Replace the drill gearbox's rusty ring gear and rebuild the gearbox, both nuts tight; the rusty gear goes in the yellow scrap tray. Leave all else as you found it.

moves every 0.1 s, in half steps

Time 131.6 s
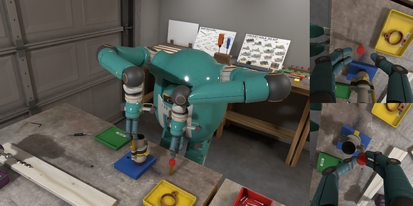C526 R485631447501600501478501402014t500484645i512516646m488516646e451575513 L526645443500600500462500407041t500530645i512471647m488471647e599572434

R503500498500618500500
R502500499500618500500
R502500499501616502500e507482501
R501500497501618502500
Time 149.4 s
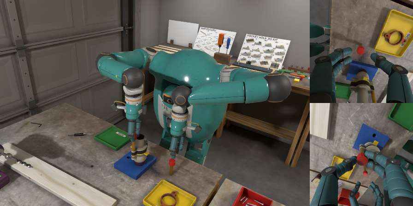C526 R485632446501600500523499597013t500484644i512515646m488515646e450583511 L526645442500600500462500407041t500530645i512471647m488471647e599572434

R498498501500616500500
R498498501500618500500
R499498503500618500500e498490501
R499498503501618502500
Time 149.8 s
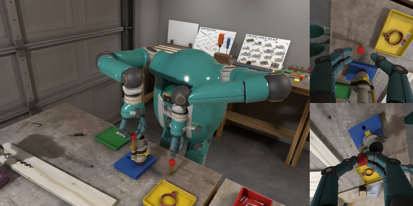C526 R485632446501600500590499543013t500484644i512515646m488515646e450581512 L526645443500600500462500407041t500530645i512471647m488471647e599572434

R499498503501618502500t500532481i500475488m500473487
R501498502500618500500t500531481e499488503
R501498502500616500500
R502498503501618502500t500528484i500478490m500477489
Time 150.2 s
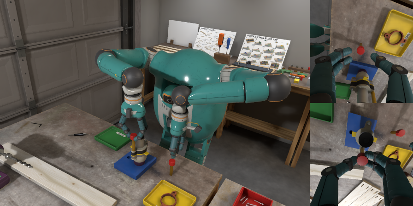C526 R485632446501600500591499458013t500484644i512515646m488515646e450579512 L526645443500600500462500407041t500530645i512471647m488471647e599572434

R502498503501620502500t500528485e501486502
R503498501501618502500t500531481i500475488m500474487
R503498501501616502500
R503498501500612500500t500528484i500478490m500477489e502486503
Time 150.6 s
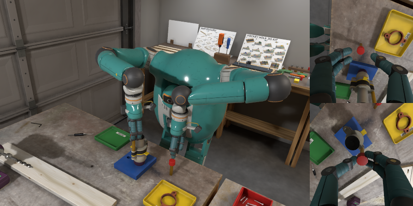C526 R485632446501600501524501403013t500484644i512515646m488515646e450577512 L526645443500600500462500407041t500530645i512471647m488471647e599572434

R503498501500584500500
R503498501501558502500
R503498501501564502500
R503498501500582500500
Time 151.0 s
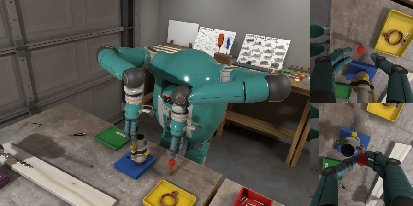C526 R485632446500600500467501405013t500484644i512515646m488515646e450575513 L526645443500600500462500407041t500530645i512471647m488471647e599572434

R502498499500592500500e504486503
R502498499500592500500
R502498499500572500500t500530483i500477489m500475488
R500498500500546500500t500533480i500474487m500472486
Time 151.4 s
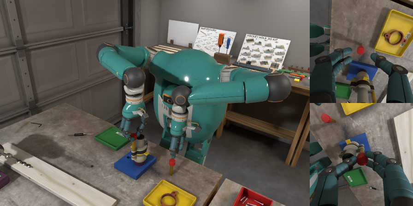C526 R485632446500600500418500442013t500484644i512515646m488515646e451573513 L526645443500600500462500407041t500530645i512471647m488471647e599572434

R500498500500524500500t500536476i500471485m500469484
Rt500538474i500469483m500468482
R500498500502502499500
hold
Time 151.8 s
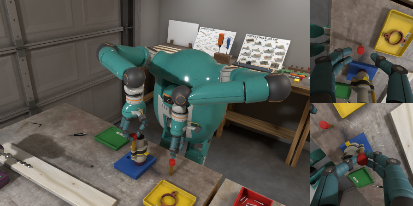C526 R485632446500600500413501451013t500484644i512515645m488515646e451573513 L526645443500600500462500407041t500530645i512471647m488471647e599572434

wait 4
R501496502
hold
hold
R500496500500530500500
R500496500500558500500e505486502
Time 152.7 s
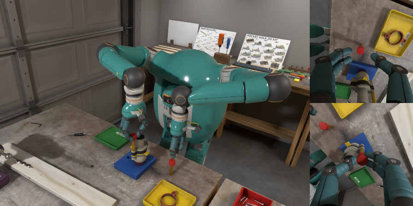C526 R485632446500600500409501459013t500484644i512515645m488515646e451573513 L526645442500600500462500407041t500530645i512471647m488471647e599572434

R500496500500578500500
R500496500500588500500
R500496500500584500500
R500496500500568500500
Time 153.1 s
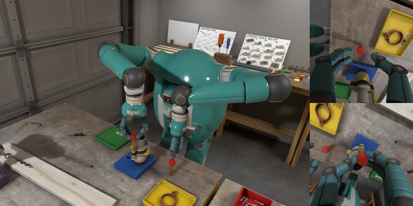C526 R486632446500600500401500511013t500484644i512515645m488515646e452570513 L526645442500600500462500407041t500530645i512471647m488471647e599572434

R500496500500540500500
hold
hold
R501496502500502500500
hold
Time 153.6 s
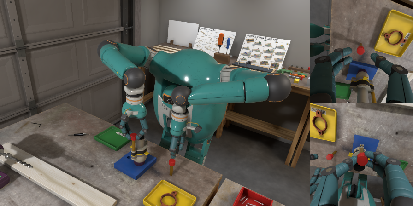C526 R486632446500600500406500534013t500484644i512515645m488515646e453570513 L526645442500600500462500407041t500530645i512471647m488471647e599572434

R500496500500516500500e504490503
R498496501500542500500
R498496501500558500500
R498496501500564500500
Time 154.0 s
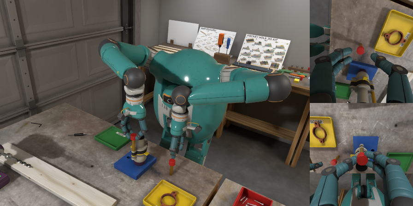C526 R485632446500600501418500557013t500484644i512515645m488514646e453568513 L526645442500600500462500407041t500530645i512471647m488471647e599572434

R498496501500552500500
R498496501500526500500
hold
hold
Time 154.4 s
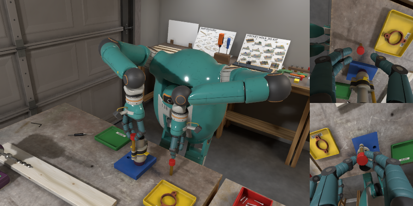C526 R485632446500600501433500574012t500484644i512515645m488514646e454568513 L526645442500600500462500407041t500530645i512471647m488471647e599572434

Rt500521490i500484493m500483493 L497508502t500495500i500505500m500505500
Rt500501500i500499500m500499500 L493518504
Rt500499500i500501500m500501500 L489530504t500495500i500505500m500505500
Rt500498500i500503500m500502500 L487540505t500495499i500504499m500504499
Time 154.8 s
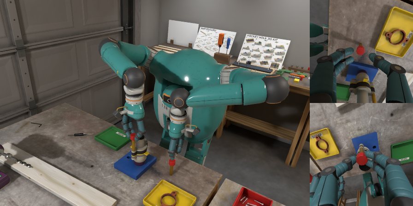C526 R485631446500600501433500574017t500482645i512516646m488516647e454568513 L524649443499600500462500407032t500525645i512476647m488476647e597574433

Rt500498499i500503499m500503499 L493544504t500499500i500501500m500501500
R500498500t500493500i500508500m500509500 L497542502
R501488502t500491500i500508500m500509500 L498534501
R501476502t500494501i500505501m500506501 L498522501500502500500t500496500i500504500m500504500
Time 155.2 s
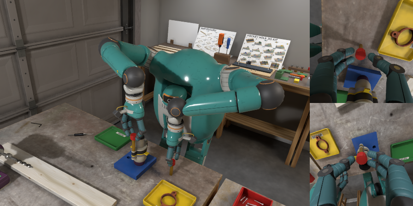C526 R485630446500600501433500575030t500475645i512523646m488523646e454567513 L523658443500600500462500407030t500524645i512477647m488477647e594578432

R497460504t500489501i500511501m500510501e505476509 L500512500i500505500m500505500
R492450511500496500500t500483500i500518500m500517500e500470516 Lt500495500i500505500m500505500
R480452534500494500500t500480500i500522500m500522500e475470533 Lt500495500i500505500m500505500
R465468556500494500500e452474550 Lt500496500i500505500m500505500
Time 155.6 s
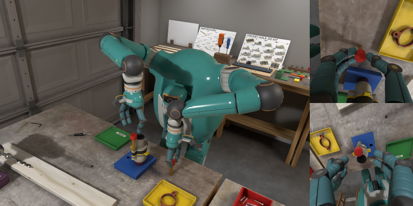C526 R484621448500600500432500573056t500462645i512536647m488535647e452561517 L523660443500600500461500408021t500519645i512481647m488481647e594579432

R453478575500492500500e437478568 Lt500497499i500502499m500502499
R447476585500490500500e435478580 L498494501t500490496i500507497m500507497
R444486589502490499500e435488585 L501488502t500483492i500512495m500512495
R446486588502490499500e442492585 L500476500t500482492i500513495m500514495
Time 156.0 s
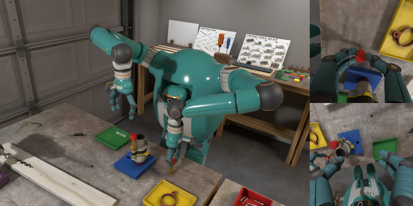C526 R473616465500600500428500569079t500452645i512548646m488548647e438557534 L523659444500600500461500408016t500517645i512483646m488483646e594579432

R446484588502490499500e449494588 L499450498i500514495m500514495
R444484589502490499500 L499424498500498500500
R444484589500490500500 L500406500
R446484588500492500500 L495398503m500514495e504450516
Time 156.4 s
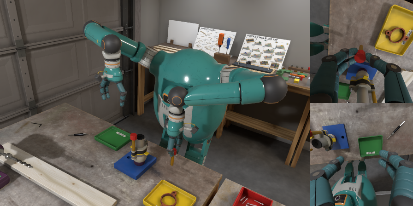C526 R460613487501600499422501562079t500451645i512548646m488548647e427557555 L523644443500600500462500407015t500516644i512484646m488484646e596572434

R449484581503492501500 L485404511
R453488572503492501500 L470416519500498500500
R467492551502494499500 L450438530
R481494531500496500500 L434460542499498498500
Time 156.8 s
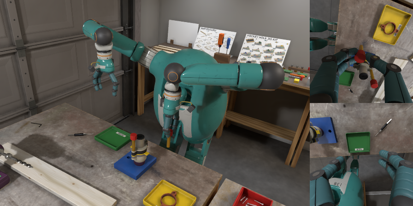C526 R450610502501600500419501558079t500451645i512548646m488548647e423559572 L516625448499600500463500407015t500516644i512484646m488484646e591563437

R492496514 L421480551
L416492554
R499500498 L430504546e424492520
L447510537501498502500
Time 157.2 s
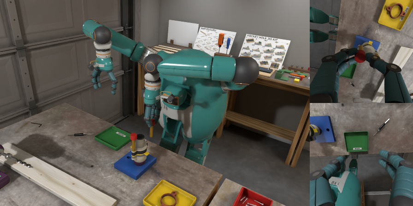C526 R449610504501600500418501557079t500451645i512548646m488548647e423559574 L500623459501600500463500407015t500516644i512484646m488484646e572561440

L470514519
L488516507
L500512500
R500500500 L502506499
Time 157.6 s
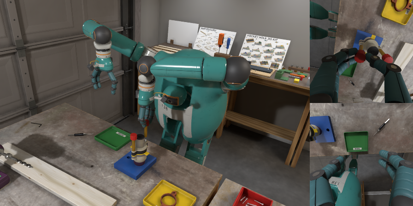C526 R449610504500600500418501557079t500451645i512548646m488548647e423559574 L495626462500600500464500407015t500516644i512484646m488484646e567562441

hold
hold
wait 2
R500502500
hold
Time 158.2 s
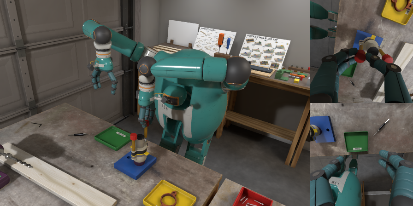C526 R449610504501600500418501557079t500451645i512548646m488548647e423559574 L496626462500600500464500407015t500516644i512484646m488484646e568562441

hold
hold
L501502502
L501506502
L501510502
